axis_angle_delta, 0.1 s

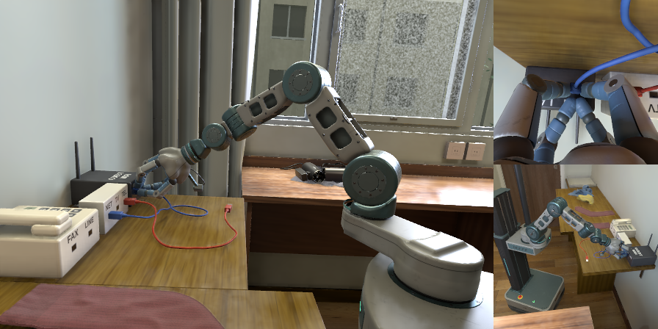R 797 -1 55, 73 37 -58, -1 85 53, 10, tips 0 -20 155, 20 0 155, 0 9 150, -8 0 150. Base. Camera 167 639 321, 41 -89 -21, -90 -43 6

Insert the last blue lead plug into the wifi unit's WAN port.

position: 1.1 0.7 0.3; rotation: 0.22 -0.97 0.14 1.1; gripper: 0.0; thumb: 0.0 2.4 -1.4; index: -3.6 0.0 -2.5; middle: 0.0 -2.2 -1.7; ring: 2.2 0.0 -1.7
base: 0.0 0.0 0.0
